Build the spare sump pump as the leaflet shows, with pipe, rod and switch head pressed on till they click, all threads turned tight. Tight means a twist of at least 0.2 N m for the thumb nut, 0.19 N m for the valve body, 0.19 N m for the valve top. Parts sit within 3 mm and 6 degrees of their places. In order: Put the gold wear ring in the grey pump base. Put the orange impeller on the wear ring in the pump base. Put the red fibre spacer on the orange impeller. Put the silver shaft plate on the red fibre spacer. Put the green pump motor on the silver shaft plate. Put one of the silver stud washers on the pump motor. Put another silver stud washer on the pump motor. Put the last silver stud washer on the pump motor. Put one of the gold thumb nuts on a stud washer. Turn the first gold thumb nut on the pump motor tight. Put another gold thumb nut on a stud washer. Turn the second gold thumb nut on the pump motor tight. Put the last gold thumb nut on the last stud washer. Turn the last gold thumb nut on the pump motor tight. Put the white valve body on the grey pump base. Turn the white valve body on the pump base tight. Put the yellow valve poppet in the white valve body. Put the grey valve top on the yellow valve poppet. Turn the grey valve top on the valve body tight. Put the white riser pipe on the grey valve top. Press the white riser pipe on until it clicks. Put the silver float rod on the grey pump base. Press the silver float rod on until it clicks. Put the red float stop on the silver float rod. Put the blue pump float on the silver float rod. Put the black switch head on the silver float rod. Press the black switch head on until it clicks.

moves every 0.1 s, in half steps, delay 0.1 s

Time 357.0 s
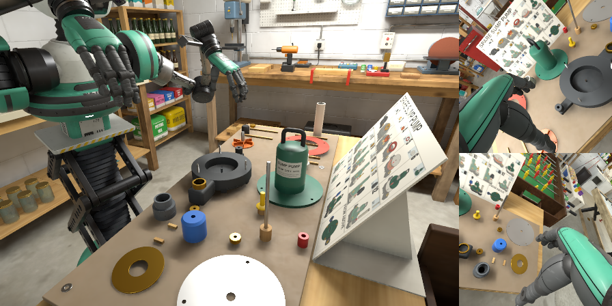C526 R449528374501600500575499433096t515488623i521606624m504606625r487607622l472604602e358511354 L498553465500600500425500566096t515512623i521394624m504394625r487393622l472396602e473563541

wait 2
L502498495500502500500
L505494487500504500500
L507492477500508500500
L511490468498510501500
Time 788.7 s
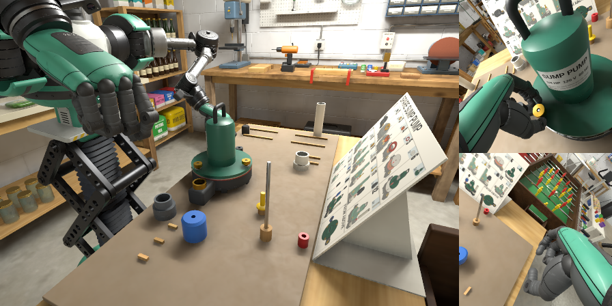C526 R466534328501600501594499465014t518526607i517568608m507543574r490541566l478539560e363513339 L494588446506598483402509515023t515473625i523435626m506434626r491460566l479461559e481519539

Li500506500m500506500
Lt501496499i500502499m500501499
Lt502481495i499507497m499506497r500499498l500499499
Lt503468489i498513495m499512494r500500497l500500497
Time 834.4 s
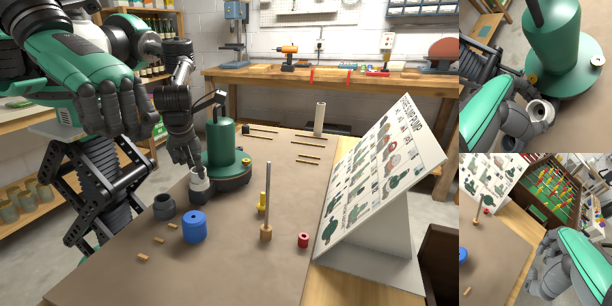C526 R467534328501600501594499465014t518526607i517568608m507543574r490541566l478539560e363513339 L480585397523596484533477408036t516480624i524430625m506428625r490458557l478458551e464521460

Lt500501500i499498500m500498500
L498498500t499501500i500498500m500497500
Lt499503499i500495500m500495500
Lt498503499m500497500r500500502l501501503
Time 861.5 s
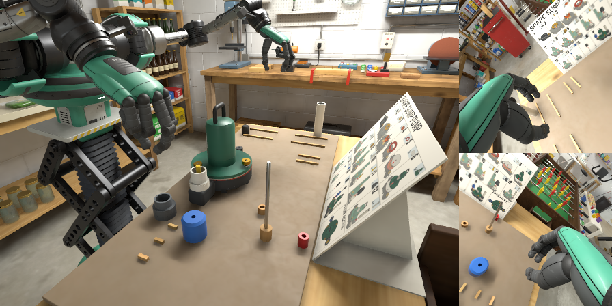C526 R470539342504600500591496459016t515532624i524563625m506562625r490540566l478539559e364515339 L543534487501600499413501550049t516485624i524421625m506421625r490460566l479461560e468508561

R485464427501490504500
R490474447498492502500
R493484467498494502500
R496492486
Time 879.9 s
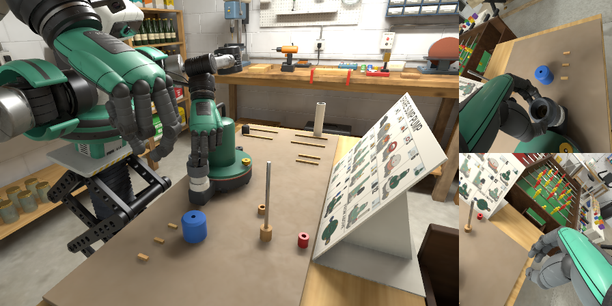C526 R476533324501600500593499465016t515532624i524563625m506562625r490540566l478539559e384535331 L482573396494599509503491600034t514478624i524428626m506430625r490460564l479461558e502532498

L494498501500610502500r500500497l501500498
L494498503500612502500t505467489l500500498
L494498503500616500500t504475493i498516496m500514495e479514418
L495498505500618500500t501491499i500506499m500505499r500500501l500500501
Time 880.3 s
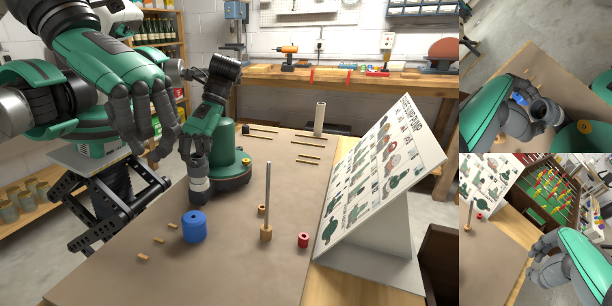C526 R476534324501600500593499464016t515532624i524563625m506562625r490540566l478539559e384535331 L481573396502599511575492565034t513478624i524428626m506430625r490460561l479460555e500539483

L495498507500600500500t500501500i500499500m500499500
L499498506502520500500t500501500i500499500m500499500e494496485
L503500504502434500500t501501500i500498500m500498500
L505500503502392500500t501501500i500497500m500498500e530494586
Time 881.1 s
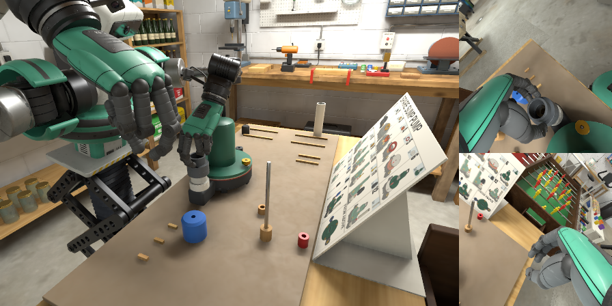C526 R476533325501600500593499465016t515532624i524563625m506562625r490540566l478539559e384535331 L481573397497599511538491592047t514484624i524421626m506422625r490460564l479461558e502534496

L500500502498394500500t501500500i499501500r500500502l500500501
L500498502500396500500m500501500
L500498502500396500500
L500498500500392500500t500495500i500506499m500504500e484452460
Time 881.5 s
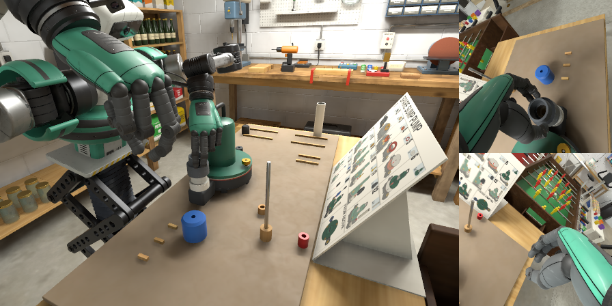C526 R476533325501600500593499465016t515532624i524563625m506562625r490540566l478539559e384535331 L481573397490599505461491592047t515484624i523422626m506422625r490460566l478461559e501524498

L500500500500388500500m500504500l501500501
Li500505500m500504500
L500498498502526500500t500501500i500504500m500504500e504506512
L500498500502590500500i500504500m500504500
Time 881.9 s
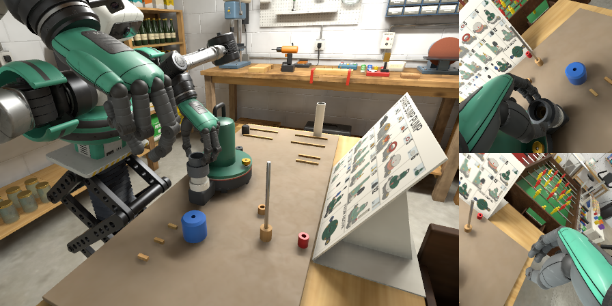C526 R476533324501600500594499465016t515532624i524563625m506562625r490540566l478539559e384536331 L481573396489599499419491558040t514481624i523427625m506426625r490460566l479461560e499520492

L500500502500608500500i500499500m500504500e515536546
L498500500498608502500m500501500
L496500499498606502500t501489499i500506499m500504499r500500499l500500499
L494500499500606500500t502476495i499515497m500510497r500500497l500500497
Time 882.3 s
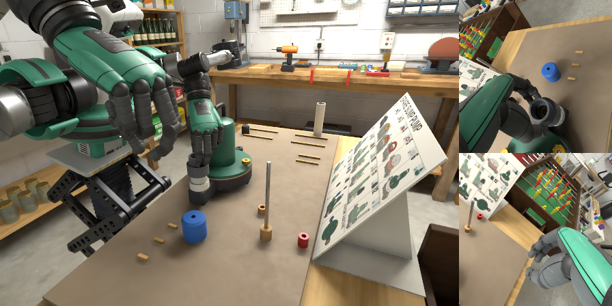C526 R476533325501600500593499465016t515532624i524563625m506562625r490540566l478539559e384535331 L482573396492599508483491598040t515482624i523426626m506428625r490460566l479461560e502529499

L494500499500608500500t503465489i498521495m499516494
L494500501500610502500r500500497
L496500503500614502500t504466488i498521494m500517493r500500497l501500498e487530431
L496500503500616502500l501499498
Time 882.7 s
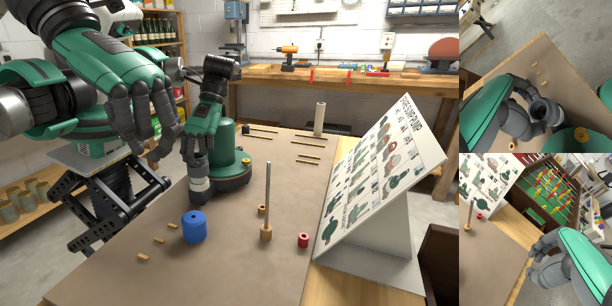C526 R476534324501600500593499464016t515532624i524563625m506562625r490540566l478539559e384535331 L481573396500599511560491580034t514478624i524428626m505429625r490460563l479460557e501537488

R498498500 L497498505500616500500r500500497l501499498
L497498505500608500500t506467488r500500497l500500498e465496418
L497498505500568500500
Lm499518493r500499497l500500498
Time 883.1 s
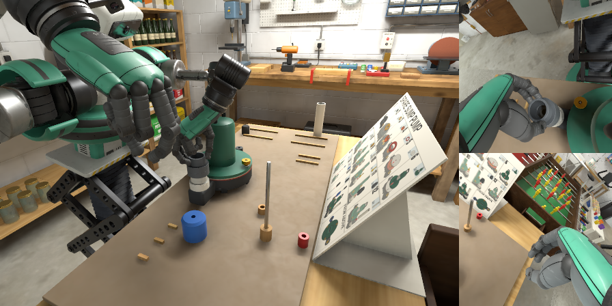C526 R476534324501600500593499465016t515532624i524563625m506562625r490540566l478539559e384535331 L481573396506600508599493512034t513478624i525428625m506429625r490460559l479460554e495538472

hold
hold
Lt506474492i497515496m500513495l500500499
L501498504t502491499i499505499m501505499l500499500
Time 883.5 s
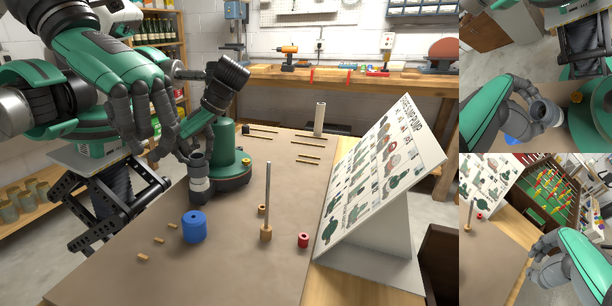C526 R476534324501600500593499465016t515532624i524563625m506562625r490540566l478539559e384535331 L481573396507600507599493508034t513478624i525428625m505430625r490459557l479460552e495538471

L501498504500500498500t500501500i500499500m500499500r500500501l500500501
Lt500501500i501499500m500498500
Lt501501500i501498500m500498500
Lt501501500i500498500m500498500
Lt501505500i500495500m500495500r500501501l500500501
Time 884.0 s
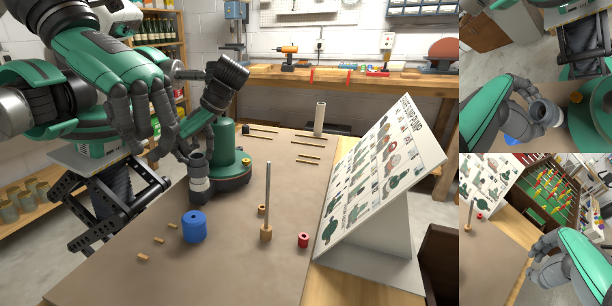C526 R476533324501600500594499465016t515532624i524563625m506562625r490540566l478539559e384535331 L481573397507599507599492507039t512481624i525426626m505427625r490459558l478460553e495538472

Lt502505500i499496500m501493500r500501504l500500502
Lt502503500m501495500
Li499499500m501499500r500501503
L500500500500492500500t501499500i499500500r500500502l500500502
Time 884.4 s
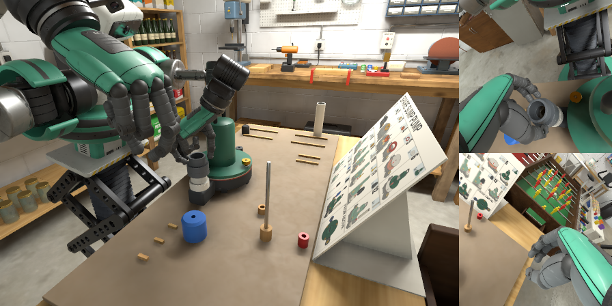C526 R476533324501600500593499465016t515532624i524563625m506562625r490540566l478539559e384535331 L481573397507599507599492508048t514485624i525422626m506421625r491460561l478460555e495538472

L500500500500452500500r500500502
L502500500500408500500r500500502e532502576
L504500501500388500500r499499503l501501503
L502498502500384500500
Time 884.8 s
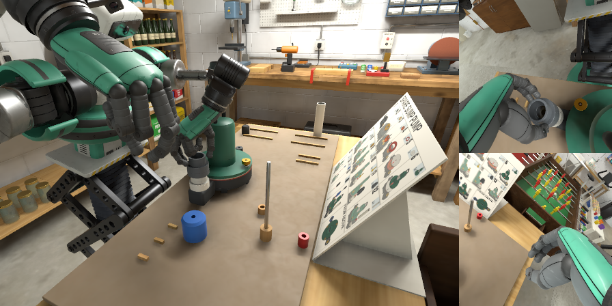C526 R476533324501600500593499465016t515532624i524563625m506562625r490540566l478539559e384535331 L481573396504599511586491551047t515484624i524422626m506422625r491461564l478460557e500538484

L502500500500386500500e519474580
L502498500498388500500
L500498500498392500500
L500498500498394500500e493442523
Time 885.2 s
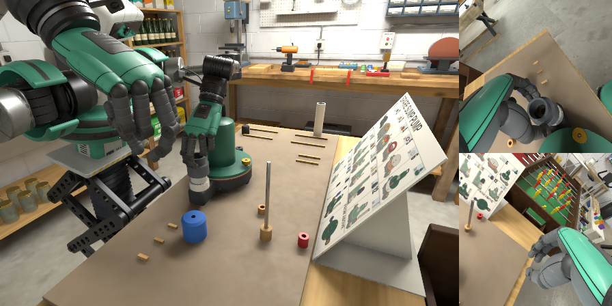C526 R476533324501600500593499465016t515532624i524563625m506562625r490540566l478539559e384536331 L481573396495599510518491598047t515484624i524422626m506422625r490460566l479461559e502531498

L500500502500396500500
L500498502500396500500
L500500502500392500500t500495500i500505500m500505500
L500498500500386500500e479458441
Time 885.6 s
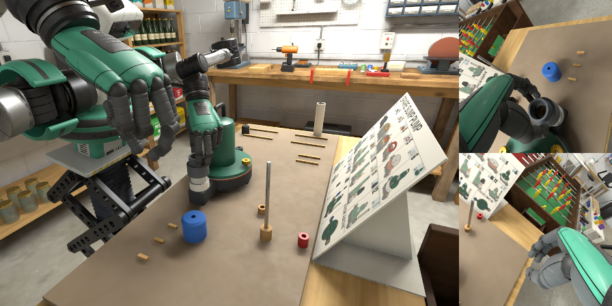C526 R476533324501600500593499465016t515532624i524563625m506562625r490540566l478539559e384535331 L481573397489599503444491582047t515484624i524422626m506422625r490460566l479461559e499520495

L500498500500436500500i500505500m500505500
L500498498500528500500t500501500i500506500m500505500
L500500500502590500500m500505500e518530548
L500500502500606500500i500501500m501500500
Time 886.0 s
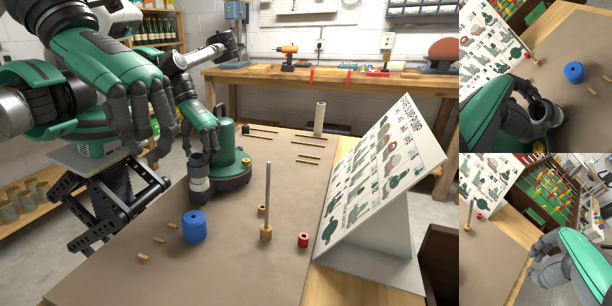C526 R476533324501600500593499465016t515532624i524563625m506562625r490540566l478539559e384535331 L481573396489599501431491572039t515482624i524428626m506428625r490460566l479461559e499520496

L498500498500606502500t501486498i499507498m500505498r500500499l500500499
L494500499500606502500t502473494i498514496m499511496r500500497l500500497
L494500499498608502500t503465489i498520494m499516494
L494500501498610502500r500500497e501544469
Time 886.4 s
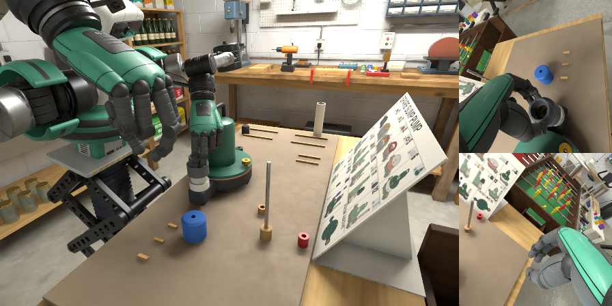C526 R476533324501600500593499465016t515532624i524563625m506562625r490540566l478539559e384535331 L482573396494599509502491600035t514478624i523427626m506430625r490460564l479461557e502531498

L494498501500610502500t505466488i498522494m500517494r500500497l501499498
L494498503500612500500l501499498
L494498503500616502500t504475493i498517496m500513496
L495498505500616502500t501491498i499506499m500505498r500500501l500501501e472508409
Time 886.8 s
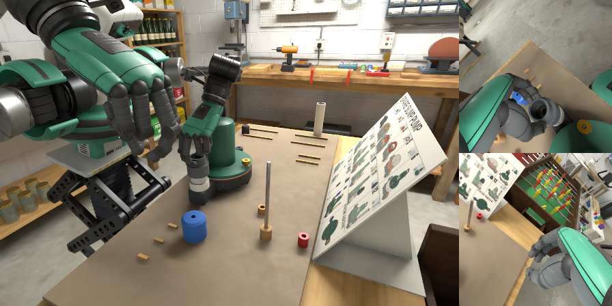C526 R476534324501600500593499464016t515532624i524563625m506562625r490540566l478539559e384535331 L481573396502599510575491565034t513477624i524427626m506429625r490460561l479460555e500538484

L495498507500600502500t500501500i500499500m500499500
L497500507502520500500t500501500i500499500
L501500504502434500500t501502500i500498500m500498500e520498552
L503500504502394500500t501501500i500497500m500498500
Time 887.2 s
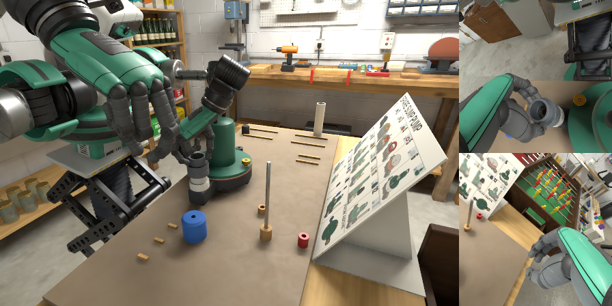C526 R476534324501600500594499465016t515532624i524563625m506562625r490540566l478539559e384535331 L481574396506599509594492532038t512480624i524426626m506428625r490460562l479461556e498538480

L503498504500384500500t502504500i500495500m500495500r500500501l500500501
L502500500500384500500r500500502l500500502e517468582
L502500498500386500500i500499499m500497499r500500502
L502498500498390500500t501501500m500499500r500500502l500500502
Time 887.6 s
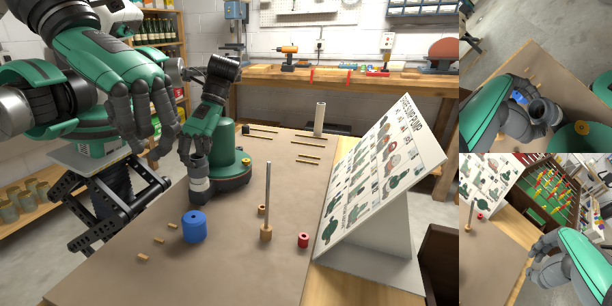C526 R476533324501600500594499465016t515532624i524563625m506562625r490540566l478539559e384535331 L481574397497599511538490592046t514484624i524421626m506422625r490460564l478461557e502532496

L500498502498394500500i500501500r500500502
L500498502500396500500l501500501e490446502
L500498502500394500500l501500501
L500498500500392500500t501495500i500505500m500505500e482448462
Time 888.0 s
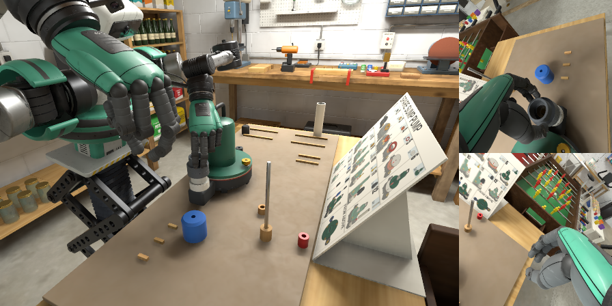C526 R476533324501600500593499465016t515532624i524563625m506562625r490540566l478539559e384535331 L481573397490599506461491592047t514484624i524422625m506422625r490460566l479461559e500521498

L500500502500388500500
L500500502500436500500i500505500m500505500
L500498498500528500500t500501500i500505500m500505500
L500498498502590500500i500505500m500505500e517528546
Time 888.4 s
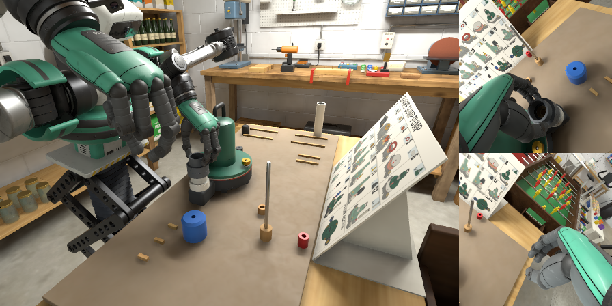C526 R476533324501600500593499465016t515532624i524563625m506562625r490540566l478539559e384535331 L481573396489599499419491558039t515481624i524427625m506427625r490460566l479461559e498517493

L500500500500606500500t500494499i500503499m500502499
L496500499498606502500t501480496i499509498m500507497r500499498l500500498
L494500499500606502500t503468491i498516495m500513494r500500497
L494498499500608500500t503467490i498519495m500516494l501500497
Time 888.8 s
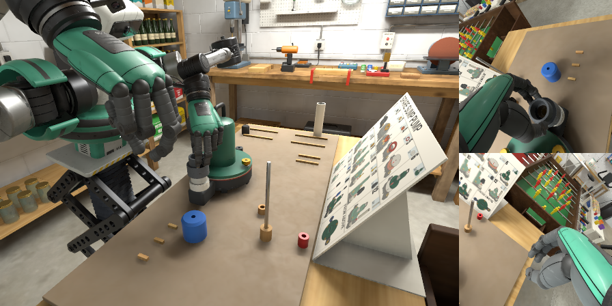C526 R476533324501600500593499465016t515532624i524563625m506562625r490540566l478539559e384535331 L481574396492599508483491598035t514479624i524427625m506429625r490460565l479461558e501527499

L496498501498608502500t504467489i498521494m499517494r500500497
L494498501498610502500r500500497l501499498e497542452
L494498503500614500500r500500497l500500498
L494498503500616500500t506468489r500500497l500500498
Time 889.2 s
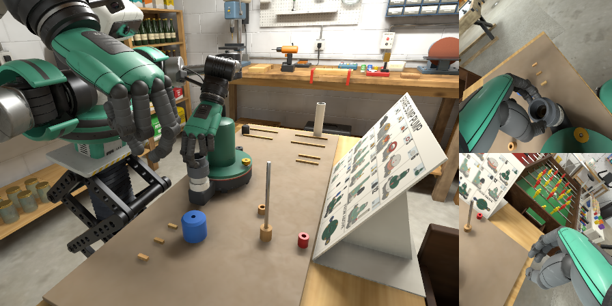C526 R476534324501600500593499464016t515532624i524563625m506562625r490540566l478539559e384535331 L481574396500599511560491580034t513478624i524428625m505429625r490460562l479460556e501536489

L495498505500616500500e472510411
L497498505500608500500r500499497l500499498
L497498507502568500500
L499498506502524500500
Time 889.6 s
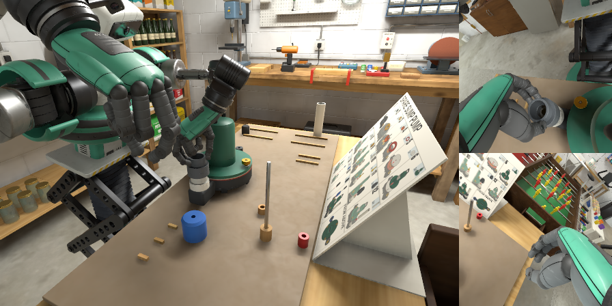C526 R476534324501600500593499465016t515532624i524563625m506562625r490540566l478539559e384535331 L481574396507600507599493513034t514478624i524428625m505430625r490460559l479460553e495538472

Lt506467489r500499498l500499498
hold
Lt505474493i498515497m501512496r500499499
Lt502491499i499505499m500504499r500500501l500500501
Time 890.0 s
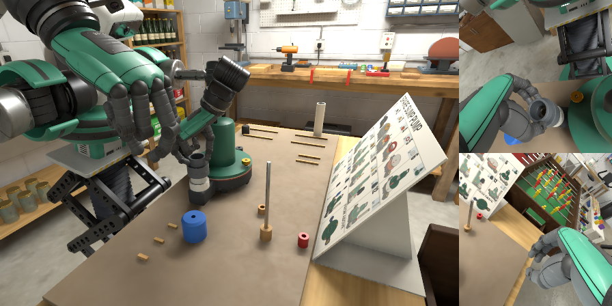C526 R476534324501600500593499465016t515532624i524563625m506562625r490540566l478539559e384535331 L481574396507600507599493508034t513478624i523428626m505430625r490458556l478459551e495538472

Lt500501500i500499500m500499500r500501501
L501498506500500498500t500501500
Lt501501500i501498500m500498500l500501501
Lt501501500i500498500m500498500
Lt502505500i500494500m500495500r500500501
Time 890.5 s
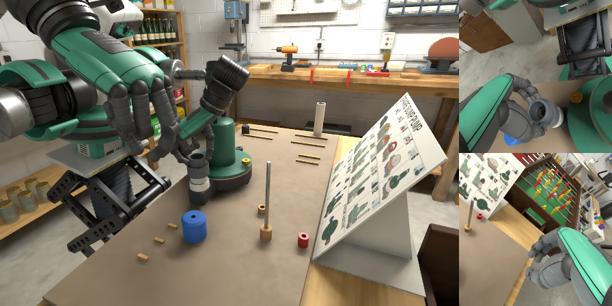C526 R476533324501600500594499465016t515532624i524563625m506562625r490540566l478539559e384535331 L480573397507600507599492508039t512481624i524426626m505427625r490459557l478459552e495538472

Li500496500m501494500r500500502l501500502
Lt502503500i500498500r500499505
Lt501500500m501498500r500500504l501501505
L500500500500492500500m501500500
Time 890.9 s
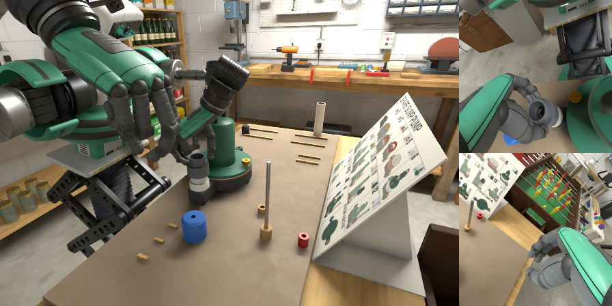C526 R476533324501600500593499465016t515532624i524563625m506562625r490540566l478539559e384535331 L481574397507599507599492508048t514485624i524422626m506421625r491459561l479460554e495538472

L500500498500452500500r499500502l500501504e518498538
L502500500500408500500m500501500r499500502
L502500502500388500500e532492590
L502498502500384500500r500500502
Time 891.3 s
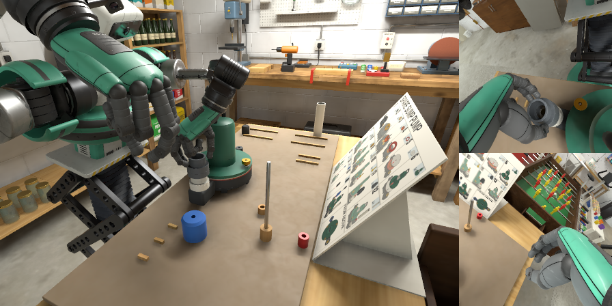C526 R476534324501600500593499465016t515532624i524563625m506562625r490540566l478539559e384536331 L481574396504599511586491551047t515485624i524422626m506422625r490459564l479461559e500537485

L500498500500386500500e515466581
L500498500498390500500r500500502
L502498500498394500500
L500500502498398500500
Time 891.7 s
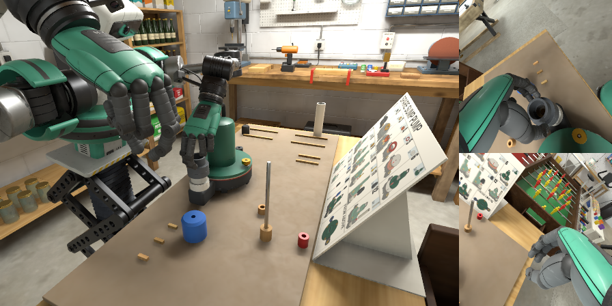C526 R476533324501600500593499465016t515532624i524563625m506562625r490540566l478539559e384535331 L481574396495599510519491598047t515484624i524422626m506422626r490460566l478461559e502528498

L500500502498398500500e489442506
L500498502500396500500
L500498502500392500500t500495500i500505500m500505500
L500498500500388500500m500501500e475452443
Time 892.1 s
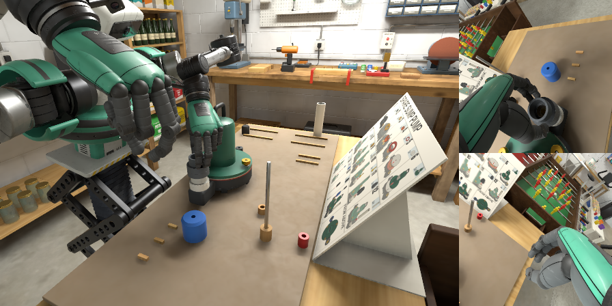C526 R476533324501600500593499465016t515532624i524563625m506562625r490540566l478539559e384535331 L481574397489599503445491583047t515484624i524422626m506422625r490460566l478461559e499517496

L500498500500428500500t500495500i500505500
L500500498502518500500t500501500i500505500
L500502500502586500500i500503500
L500500502500606500500t501488498i499505499m500507498r500500499
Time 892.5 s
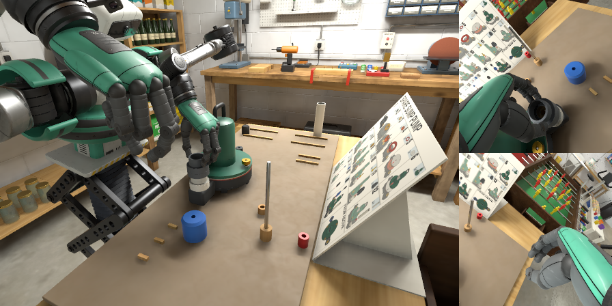C526 R476533324501600500593499464016t515532624i524563625m506562625r490540566l478539559e384535331 L481574396489599502429491570041t515482624i524428626m506423626r490460566l478461559e499517495

L498498500500606502500t502474494i499512497m500513496r500500497l501500498e517548530
L496498499500604502500t503465488i498519494m500517494
L495498497498604502500t503468489i498521494m500513496r500500497l501499497
L494498499498606502500t504468489i498522494m499515496r500500497e504548475
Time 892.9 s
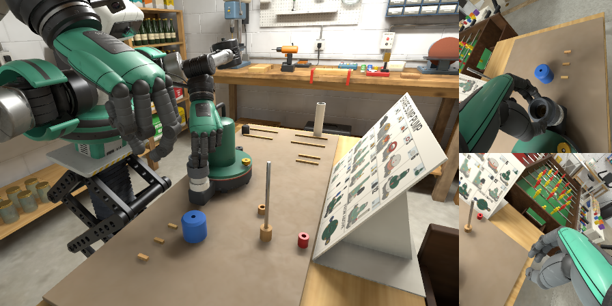C526 R476533324501600500593499465016t515532624i524563625m506562625r490540566l478539559e384535331 L481574397493599510499490600034t514477624i524427625m506428624r490460564l479461557e502528498

L494498501498608500500l501500498
L494498501498612500500t506468488m500515495r500500497l500500498
L494498503500616500500t506472491i498519495m500513495
L494498503500616500500t503488498i499508499m500505499r500500499l500499500e474510409
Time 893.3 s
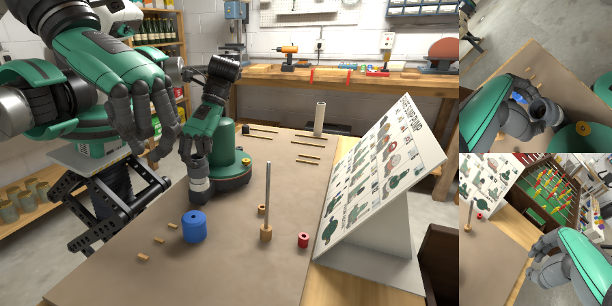C526 R476534324501600500593499464016t515532624i524563625m506562625r490540566l478539559e384535331 L481574396501599510573492568034t512477624i524427625m506428625r490460561l479460555e500537485

L495498505500610500500t501500500i500499500m499500500r500500502l500500501
L497498505502540500500t500501500i500498500m500498500r500500502
L499500504502448500500t500501500i500498500m500498500e516496540
L503500504502396498500t500501500i500497500m500497500
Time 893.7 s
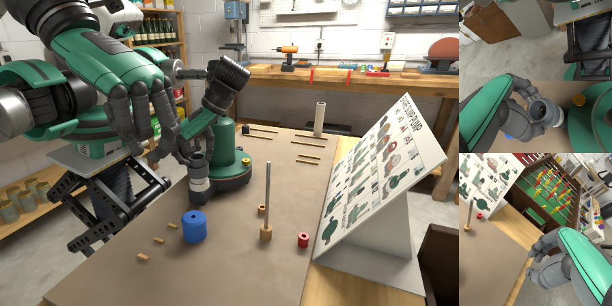C526 R476534324501600500593499465016t515532624i524563625m506562625r490540566l478539559e384535331 L481574396506600508597493522038t512480624i524426626m505428625r490460562l479460555e497537475

L503498504500384498500t501503500i500495500m500495500l501500501
L502498502500384500500t502505500i500497500m500495500r500500502l500500502e517466584
L502500500500388500500t502504500m501496500l501501502
L502500500500392500500t502502500m501499500r500500502l500501502
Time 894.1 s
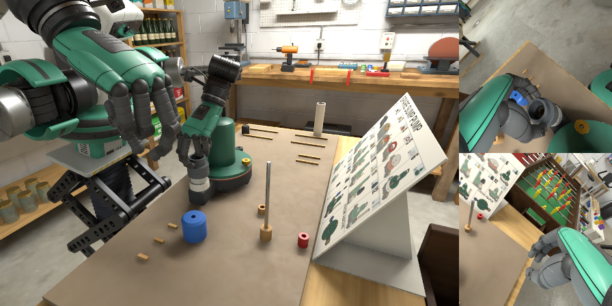C526 R476533324501600500594499465016t515532624i524563625m506562625r490540566l478539559e384535331 L481574397497599512542491590047t513484624i524422626m505422625r490460563l479460557e502530496

L502500502498396500500m501501500r500500502l500500502
L502498502498398500500r500500502l500500502
L500498502500398500500e484440486
L500498500502394500500t501496500i499505499m500503500
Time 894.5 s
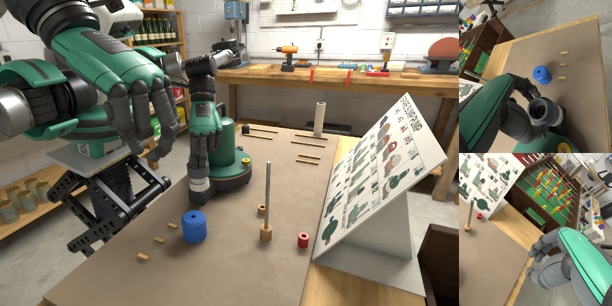C526 R476533324501600500593499465016t515532624i524563625m506562625r490540566l478539559e384535331 L481574397490599506467491594048t514485624i524422626m507422625r490460565l479461559e499519499

L500498500502388500500t501495500i499506499m500504500
L500498500500414498500i500505500m500504500
L500500500500498498500t500496500i500504500m500504500e497496496
L500500500500576500500t500501500i500504500m500504500e517524542
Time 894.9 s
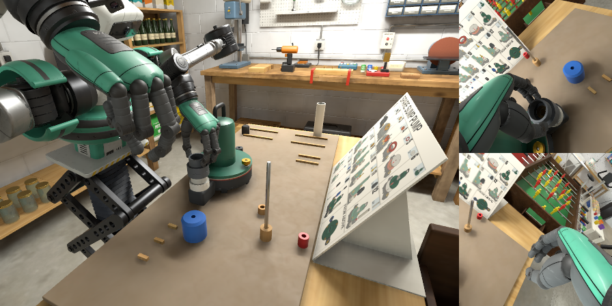C526 R476533324501600500593499465016t515532624i524563625m506562625r490540566l478539559e384536331 L481574396489599499417492556040t515481624i524427625m507426625r490460566l479461560e497513492

L500500502500606502500i500505500m500504500
L500500500500608502500t500492499i499504500
L496500499500606500500t502478495i499511498m499508497r500500497l500500498
L494500499498604500500t503466489i498518495m499514494l501500497
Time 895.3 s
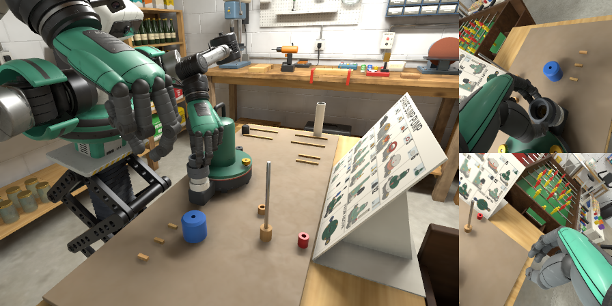C526 R476534324501600500593499465016t515532624i524563625m506562625r490540566l478539559e384535331 L482574396491599508477491597037t515480624i524426626m506429625r490460566l479461560e501523499

L494500499498606502500t503467489i498519495m499515494r500500497e508570476
L494498501500612502500t504466488i498521494m500516494r500500497l501499497
L494498501500616502500r500500497
L494498503500616500500t506467489m500517494l500500498
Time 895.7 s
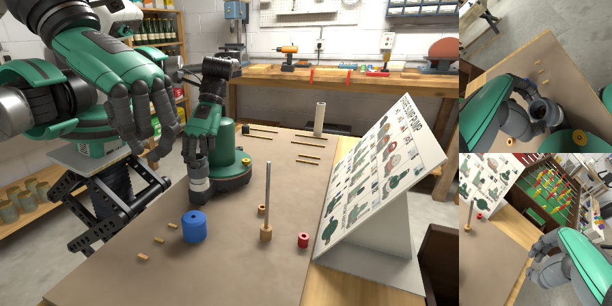C526 R476534324501600500593499464016t515532624i524563625m506562625r490540566l478539559e384535331 L481574396499599511555491583034t513477624i524427626m506429625r490460562l479460556e501536490

L495498505500616500500r500500497l500500498e475506415
L495498505500614500500
L497498507500582500500r500499497l500499498
L497498507500536500500e488492474
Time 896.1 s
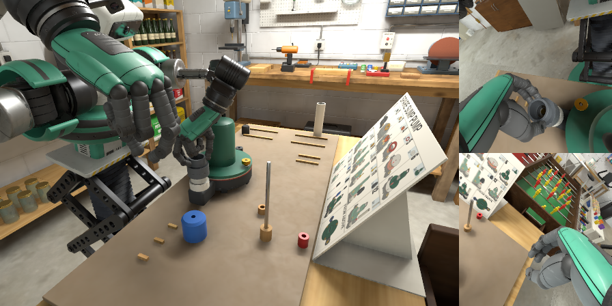C526 R476534324501600500593499465016t515532624i524563625m506562625r490540566l478539559e384535331 L481574396506600507598492516034t513478624i524428625m505430625r490460559l479460553e496538473

hold
Lt507466488r499499499l500499499
Lt507469490i498518496m500514495
Lt503485497i499508498m500507498r500499500
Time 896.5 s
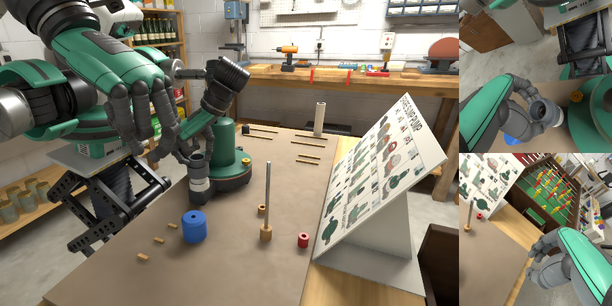C526 R476534324501600500593499465016t515532624i524563625m506562625r490540566l478539559e384535331 L481574396507600507599493508034t512478624i524428626m505430625r490459557l478459552e495537472

Lt500501500i500499500m500499500r501501500l500501501
hold
L501498504t501501500i500498500m500498500
Lt501501500i500497500m500498500
Lt501503500i500496500m500496500
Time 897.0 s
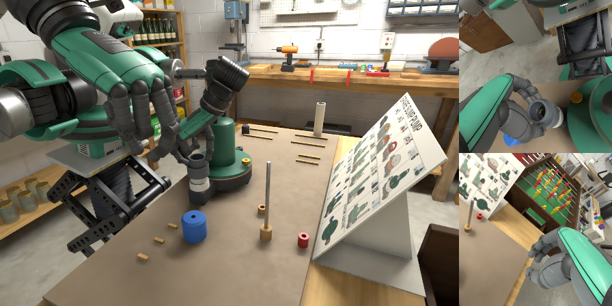C526 R476533324501600500594499465016t515532624i524563625m506562625r490540566l478539559e384535331 L480574397507600507599493508039t511481624i524427626m505427625r491460557l478460553e495536472

Lt502505500i500496500m501494500r500501502l501501502
Lt503503500r499499505l501502503
Lm501498500r499500505l501501505
Lr500501504
